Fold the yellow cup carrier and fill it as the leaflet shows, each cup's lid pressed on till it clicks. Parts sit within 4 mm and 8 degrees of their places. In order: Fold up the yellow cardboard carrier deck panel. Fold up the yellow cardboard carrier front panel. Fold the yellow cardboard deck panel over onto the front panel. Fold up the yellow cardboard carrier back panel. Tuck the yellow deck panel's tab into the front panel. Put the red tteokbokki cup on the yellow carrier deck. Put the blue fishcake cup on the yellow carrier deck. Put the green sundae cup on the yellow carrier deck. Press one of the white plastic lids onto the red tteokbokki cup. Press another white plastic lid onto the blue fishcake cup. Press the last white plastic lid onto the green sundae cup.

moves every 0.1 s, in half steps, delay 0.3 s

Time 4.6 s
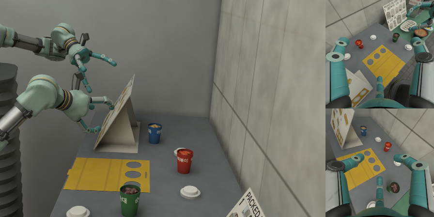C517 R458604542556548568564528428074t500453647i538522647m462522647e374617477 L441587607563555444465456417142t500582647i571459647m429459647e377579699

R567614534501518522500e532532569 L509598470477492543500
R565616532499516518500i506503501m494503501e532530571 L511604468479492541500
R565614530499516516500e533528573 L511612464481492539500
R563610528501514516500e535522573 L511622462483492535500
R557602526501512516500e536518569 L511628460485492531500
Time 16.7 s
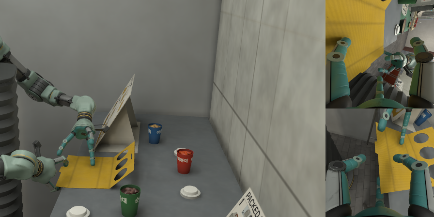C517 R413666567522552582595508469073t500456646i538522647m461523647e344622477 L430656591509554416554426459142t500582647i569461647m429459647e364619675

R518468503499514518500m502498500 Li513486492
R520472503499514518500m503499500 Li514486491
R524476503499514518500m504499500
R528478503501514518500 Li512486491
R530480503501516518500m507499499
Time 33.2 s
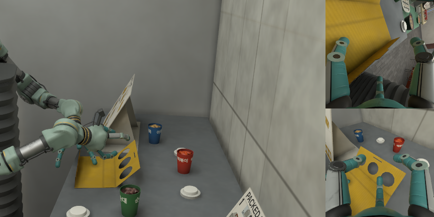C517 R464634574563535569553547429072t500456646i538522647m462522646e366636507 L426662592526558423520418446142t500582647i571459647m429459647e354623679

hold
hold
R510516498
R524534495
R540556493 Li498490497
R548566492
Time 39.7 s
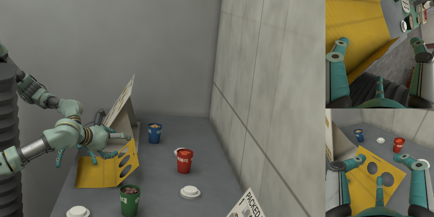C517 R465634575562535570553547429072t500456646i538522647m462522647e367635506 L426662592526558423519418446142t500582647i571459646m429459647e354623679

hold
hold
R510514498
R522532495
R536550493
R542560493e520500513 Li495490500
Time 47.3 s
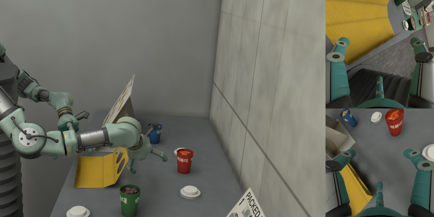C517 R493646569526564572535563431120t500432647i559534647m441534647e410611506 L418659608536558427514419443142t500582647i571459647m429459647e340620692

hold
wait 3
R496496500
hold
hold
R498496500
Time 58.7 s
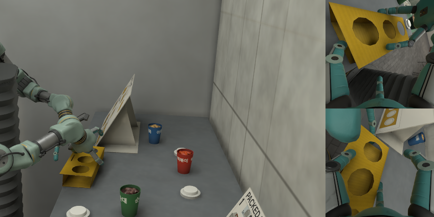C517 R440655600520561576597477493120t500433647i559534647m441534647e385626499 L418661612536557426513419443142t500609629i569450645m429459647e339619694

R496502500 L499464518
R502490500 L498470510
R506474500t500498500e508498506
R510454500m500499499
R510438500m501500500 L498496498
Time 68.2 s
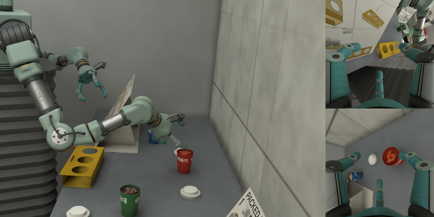C517 R523638597557562554461578452097t500443647i549528646m451528647e425622547 L430617669546557432521419445098t500557647i549472647m451472647e349603749

hold
hold
hold
R505510509e508496505
R514524516e513494509
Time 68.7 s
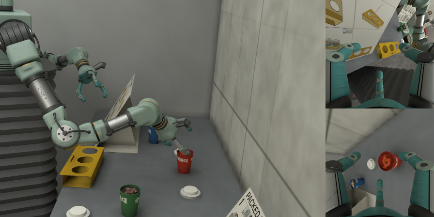C517 R526640596557563552453577458097t500443647i549528646m451528647e426621547 L430617669546557432521419445098t500557647i549472647m451472647e349603749

R522538524e520494522
R527544527
R525542527
R524534525
R514520516
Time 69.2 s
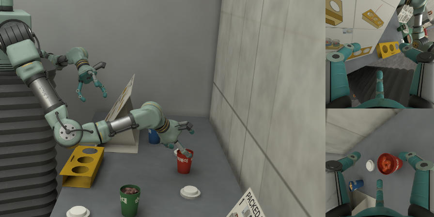C517 R530645599557563552453577457097t500443647i549528646m451528647e429620549 L430617669546557432521419445098t500557647i549472647m451472647e349603749

hold
hold
hold
Rt500505500i496498500m504498500
Rt500513500i489494500m511494500
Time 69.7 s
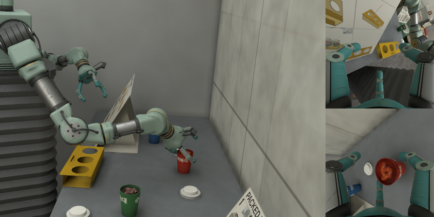C517 R533650602557563552453577457097t500443647i549528646m451528647e431620554 L430617669546557432521419445098t500557647i549472647m451472647e349603749

Rt500512500
Rt500510500i490494500m510494500
Rt500501500i498499500m502499500
Rt500502499i496497499m505497499
Rt500502499i495497499m506497499
Rt500506499i492496499m509495499
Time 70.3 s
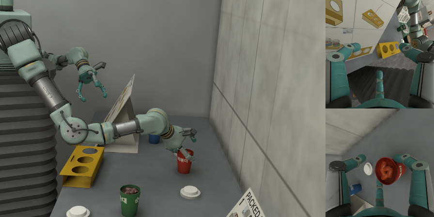C517 R533650602557563552453577457073t500456647i538522647m461522647e431620554 L430617669546557432521419445098t500557647i549472647m451472647e349603749

Ri492496499
hold
hold
hold
hold
hold
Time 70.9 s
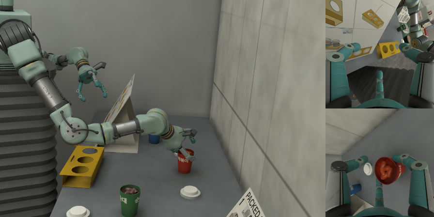C517 R533651602557563552453577457067t500462646i538520646m462520647e431620554 L430617669546557432521419445098t500557647i549472647m451472647e349603749

hold
hold
hold
hold
hold
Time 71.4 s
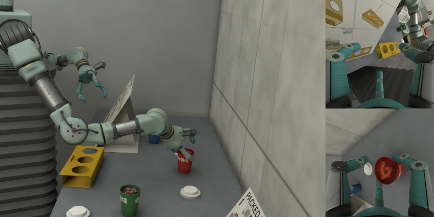C517 R533650602557563552453577457066t500462646i538520646m462520647e431620554 L430617669546557432521419445098t500557647i549472647m451472647e349603749

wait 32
R498488500
R498476500
R498456500
R496438500
R498428500
R496432500e521472474
R498452500e518476478
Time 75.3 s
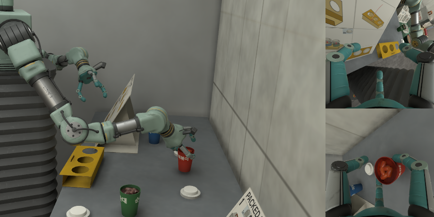C517 R533647602557563552453577457066t500462646i538520646m462520647e432619552 L430617669546557432521419445098t500557647i549472647m451472647e349603749

hold
hold
hold
hold
hold
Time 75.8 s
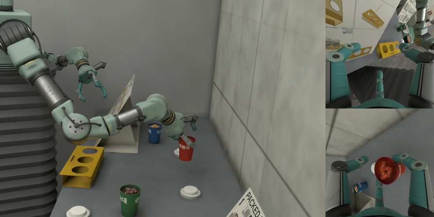C517 R533637602557563552453577457066t500462646i538520646m462520647e434615548 L430617669546557432521419445098t500557647i549472647m451472647e349603749

hold
R496496500
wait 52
R488474501500498500500
R476452501500494500500
R443436504500490500500
R413436507500486500500
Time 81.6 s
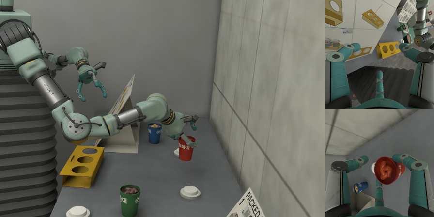C517 R533637602557563552453577457066t500462646i538520646m462520647e434615548 L430617669546557432521419445098t500557647i549472647m451472647e349603749

R384450510500482500500
R370466512500476500500e448506444
R362482513500468500500e443508446
R360494515500460500500
R358502513500458500500
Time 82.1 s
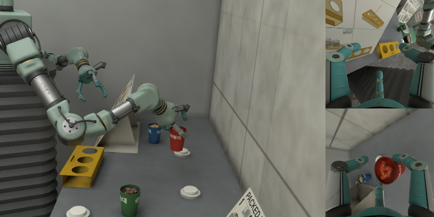C517 R518626603553563556457577454066t500462646i538520646m462520647e428614536 L430617669546557432521419445098t500557647i549472647m451472647e349603749

R356506513500460502500
R356510513502460502500e436502455
R356510515502460502500
R358514515502458500500
R358514515500460500500
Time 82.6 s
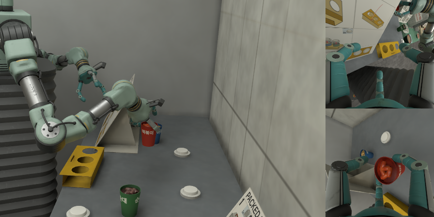C517 R489626607536564568471577444066t500462646i538520646m462520647e415615525 L430617669546557432521419445098t500557647i549472647m451472647e349603749

R358518515500468500500
R357520517500478500500e424510480
R364522516500486500500e415516487
R374524517500490500500
R396522513500490502500
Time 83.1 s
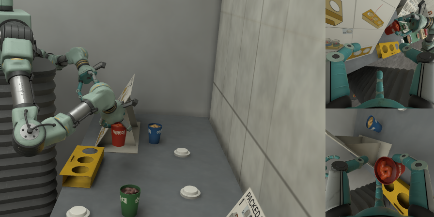C517 R459630610517563575486577438066t500462646i538520646m462520647e400615517 L430617669546557432521419445098t500557647i549472647m451472647e349603749

R420520512500492502500
R455512507500494500500
R477506504
hold
hold
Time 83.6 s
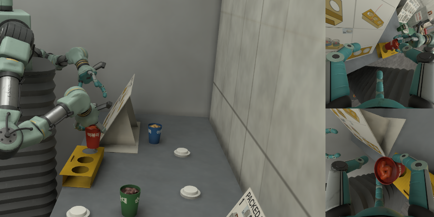C517 R436635613511564576491577437066t500462646i538520646m462520647e386617516 L429617669546557432521419445098t500557647i549472647m451472647e349603749

hold
hold
hold
hold
hold
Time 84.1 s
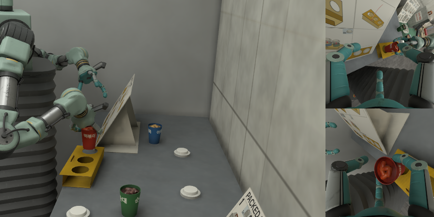C517 R435636613511563577491577437066t500462646i538520646m462520647e385617516 L430617669546557432521419445098t500557647i549472647m451472647e349603749

hold
hold
hold
hold
hold
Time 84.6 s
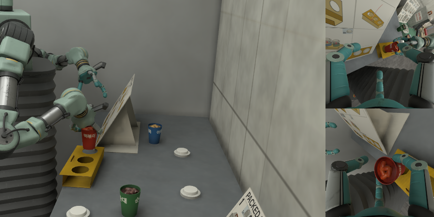C517 R435636613511563577491577437066t500462646i538520646m462520647e385617516 L430617669546557432521419445098t500557647i549472647m451472647e349603749

hold
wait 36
R500508500
R500520500
R500532500
R500538500
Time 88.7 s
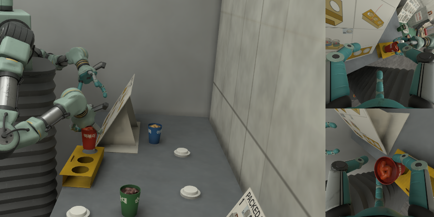C517 R435636613511563577491577437066t500462646i538520646m462520647e385617516 L430617669546557432521419445098t500557647i549472647m451472647e349603749

R498542498
R498544500
R498538500
R498530500
R498522500500500500500
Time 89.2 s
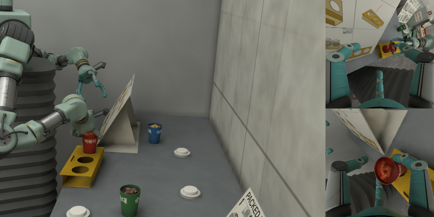C517 R435644613511563577491577437066t500462646i538520646m462520647e382619517 L430617669546557432521419445098t500557647i549472647m451472647e349603749

R496520498
hold
hold
R498500500
hold
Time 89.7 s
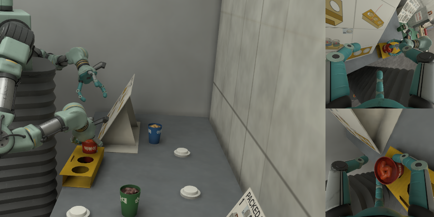C517 R435650613511563577491577437066t500462646i538520646m462520647e380619518 L430617669546557432521419445098t500557647i549472647m451472647e349603749

hold
hold
hold
hold
hold
hold
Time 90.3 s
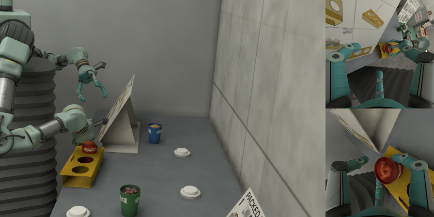C517 R435651613511563577491577437066t500462646i537519646m462519647e380620518 L430617669546557432521419445098t500557647i549472647m451472647e349603749

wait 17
Rt500497500i496500499m504500499
Rt500489501i504505500m496505500
Rt500483501i510508500m490508500
Rt500485501i512509501m489508500
Rt500491500i509506500
hold
Ri501501500m499501500
R498496500
R499480494e502498498
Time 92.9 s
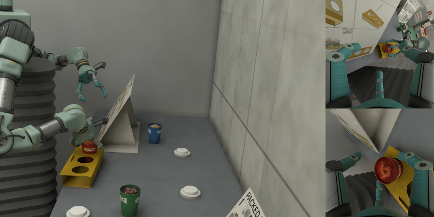C517 R435651613511563577491577437097t500444647i549528647m451528647e380620518 L430617669546557432521419445098t500557647i549472647m451472647e349603749

R498460486
R505442476
R513436469
R540444462
R565454457
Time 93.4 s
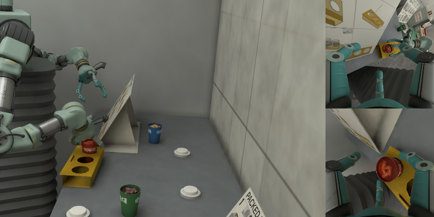C517 R435646612511563577491577437098t500443647i549529647m451528647e380618516 L430617669546557432521419445098t500557647i549472647m451472647e349603749

R592464451
R610466451
R620470465e592476502
R626474483e603484519
R627478512e612496540
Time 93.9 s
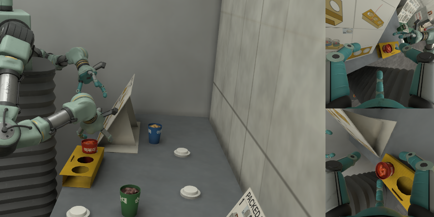C517 R450637603511563577491577437098t500443647i549529647m451528647e392611511 L430617669546557432521419445098t500557647i549472647m451472647e349603749

R625482536e617500557
R619486557e617506573
R613490572e612506584
R606494584e604508596
R599496591e598506603
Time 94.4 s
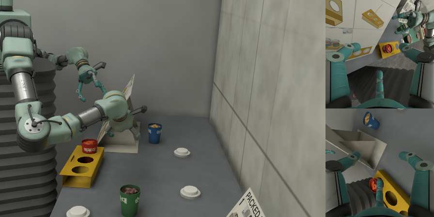C517 R476633605510563577491577437098t500443647i549529647m451528647e415609519 L430617669546557432521419445098t500557647i549472647m451472647e349603749

R588500600e587506610
R577502609e578504615
R560506619e566506618
R543510627
R522516631
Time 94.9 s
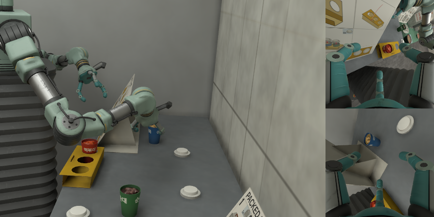C517 R497633624510563577491577437098t500443647i549529647m451528647e434610539 L430617669546557432521419445098t500557647i549472647m451472647e349603749

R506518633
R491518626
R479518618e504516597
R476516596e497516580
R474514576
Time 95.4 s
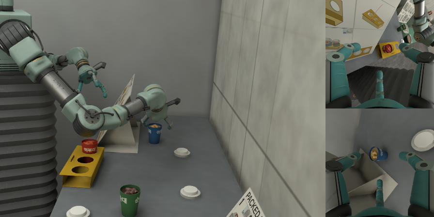C517 R503637651510563577491577437098t500443647i549529647m451528647e443612562 L430617669546557432521419445098t500557647i549472647m451472647e349603749

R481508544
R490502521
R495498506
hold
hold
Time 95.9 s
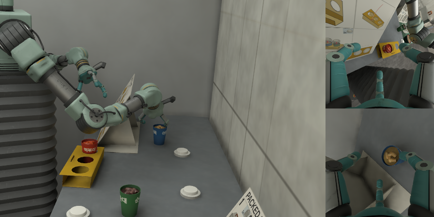C517 R499640666511564576491577437098t500443647i549529647m451528647e442615573 L430617669546557432521419445098t500557647i549472647m451472647e349603749

R511494493500504500500
R525490489502510500500
R536492484502516500500
R540496482502518500500
R538502482502518500500
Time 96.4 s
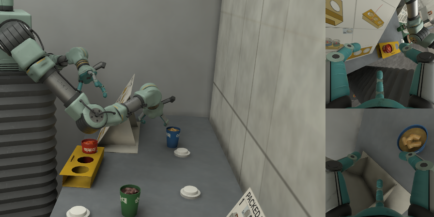C517 R501639666512563576490577437098t500443647i549529647m451528647e442615574 L430617669546557432521419445098t500557647i549472647m451472647e349603749

R534504486500514498500
R521504490500510500500
hold
hold
hold
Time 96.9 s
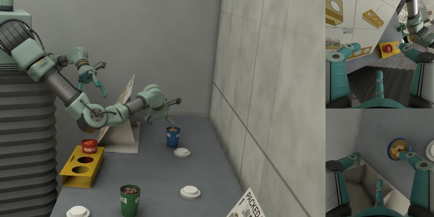C517 R509640663521563575483578440098t500443647i549529647m451528647e442614574 L430617669546557432521419445098t500557647i549472647m451472647e349603749

hold
R509494493500506498500
R519492488500514498500
R528492485502522498500
R530494485502528500500
R528498487502526500500
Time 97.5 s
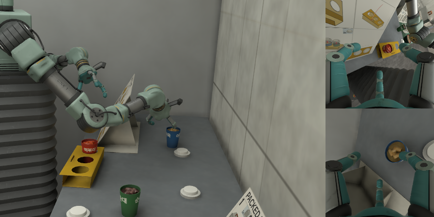C517 R511640662524563574481578440098t500443647i549529647m451528647e442614574 L430617669546557432521419445098t500557647i549472647m451472647e349603749

R526502487502522500500
R517504490500514498500
R509502495
R502498498
hold
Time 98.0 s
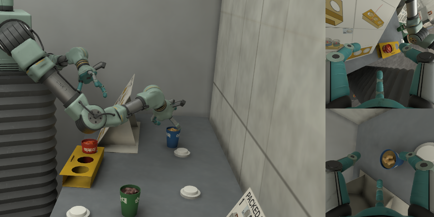C517 R517640659536562570472579445098t500443647i549529647m451528647e441616575 L430617669546557432521419445098t500557647i549472647m451472647e349603749

hold
hold
R503510510
R508524521e500500540
R514538534
R516542538
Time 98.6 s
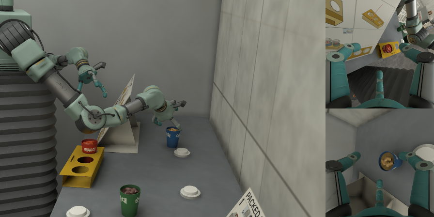C517 R518640659537562570472579445098t500443647i549529647m451528647e441616576 L430617669546557432521419445098t500557647i549472647m451472647e349603749

R516540536
R513534532
R508520519
R503508508
hold
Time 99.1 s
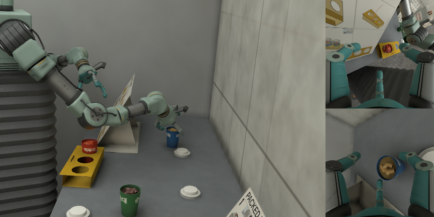C517 R521649667537562570472579445098t500443647i549529647m451528647e441615586 L430617669546557432521419445098t500557647i549472647m451472647e349602749

hold
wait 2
Rt500505500i497498500m503498500
Rt500513500i490494500m510494500
Rt500512500m510494500
Rt500509500i490494500m510494500
